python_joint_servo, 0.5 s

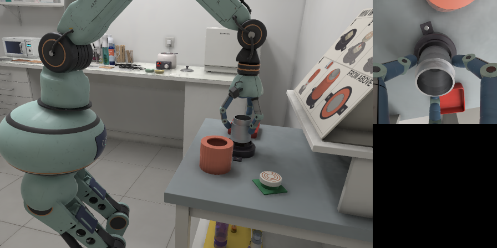R joints 20 32 89 4 51 -135, 499 -190 86, 0 0 -100, -38 93 0, 61, tips 0 -39 146, 33 19 146, -33 19 146. Torso joints 266. Base. Camera 252 -881 356, 11 93 -36, 99 -11 3
arm.servo_j([0.356, 0.553, 1.561, 0.065, 0.890, -2.349])
arm.gripper.move(0.061)
arm.move_thumb(0.000, -0.039, 0.146)
arm.move_index(0.033, 0.019, 0.146)
arm.move_middle(-0.033, 0.019, 0.146)
torso.move(0.266)
base.move(0.000, 0.000, 0.000)

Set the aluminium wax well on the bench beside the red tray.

arm.servo_j([0.356, 0.553, 1.564, 0.065, 0.883, -2.349])
arm.gripper.move(0.057)
arm.move_thumb(0.000, -0.036, 0.147)
arm.move_index(0.032, 0.018, 0.147)
arm.move_middle(-0.032, 0.018, 0.147)
